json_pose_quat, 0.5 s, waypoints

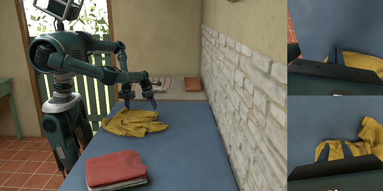R 521 125 886, 33 0 -94, 8 -100 3, 37. L 312 257 821, -1 0 -100, 99 -13 -1, 4. Base. Camera 688 -1304 1449, -15 93 -32, 99 15 -4
{"right": {"position": [0.521, 0.125, 0.886], "rotation": [0.009, 0.985, 0.042, 0.169], "gripper": 0.037}, "left": {"position": [0.312, 0.257, 0.821], "rotation": [0.001, -0.751, -0.660, 0.003], "gripper": 0.004}, "base": [0.000, 0.000, 0.000]}

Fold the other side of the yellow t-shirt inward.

{"right": {"position": [0.522, 0.121, 0.840], "rotation": [0.006, 0.985, -0.024, 0.172]}, "left": {"gripper": 0.006}}
